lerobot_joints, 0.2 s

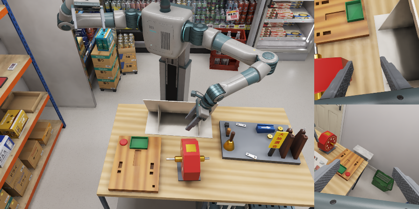R joints 91 53 -29 128 -86 90 23, 510 -197 611, 65 56 -51, 72 -66 20, 128. L joints 92 78 -97 112 -76 63 -36, 534 388 197, 18 -41 -90, -91 -41 0, 66. Torso joints 804. Base. Camera 1337 666 1216, -60 -35 -72, -48 88 -3
{"right_j1.pos": 91.3, "right_j2.pos": 52.6, "right_j3.pos": -29.0, "right_j4.pos": 128.0, "right_j5.pos": -86.1, "right_j6.pos": 89.9, "right_j7.pos": 23.4, "right_grip.pos": 100, "left_j1.pos": 91.9, "left_j2.pos": 78.5, "left_j3.pos": -96.9, "left_j4.pos": 112.5, "left_j5.pos": -76.4, "left_j6.pos": 63.1, "left_j7.pos": -36.2, "left_grip.pos": 51, "t1.pos": 803.8, "forward.pos": 0.0, "left.pos": 0.0, "turn_left.pos": 0.0}

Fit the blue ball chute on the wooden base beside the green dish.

{"right_j1.pos": 91.3, "right_j2.pos": 52.6, "right_j3.pos": -29.0, "right_j4.pos": 128.0, "right_j5.pos": -86.2, "right_j6.pos": 90.0, "right_j7.pos": 23.4, "right_grip.pos": 100, "left_j1.pos": 91.7, "left_j2.pos": 86.0, "left_j3.pos": -95.4, "left_j4.pos": 111.2, "left_j5.pos": -73.7, "left_j6.pos": 67.1, "left_j7.pos": -43.9, "left_grip.pos": 51, "t1.pos": 803.8, "forward.pos": 0.0, "left.pos": -0.1, "turn_left.pos": 0.0}
